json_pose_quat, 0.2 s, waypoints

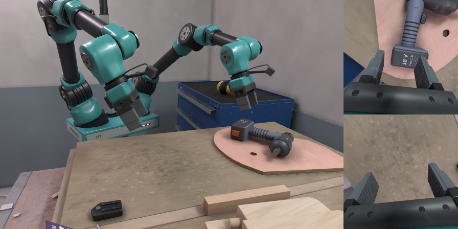R 732 -265 146, 32 36 -88, 76 -65 0, 94. L 809 155 132, 36 11 -93, 20 -98 -4, 58. Camera 1251 -574 345, -73 61 -30, 64 77 1
{"right": {"position": [0.732, -0.265, 0.146], "rotation": [0.103, -0.881, -0.403, -0.226], "gripper": 0.094}, "left": {"position": [0.809, 0.155, 0.132], "rotation": [0.040, -0.977, -0.095, -0.189], "gripper": 0.058}}

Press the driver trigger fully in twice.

{"right": {"rotation": [0.105, -0.880, -0.407, -0.223]}, "left": {"position": [0.766, 0.157, 0.157], "rotation": [0.036, -0.978, -0.092, -0.186]}}
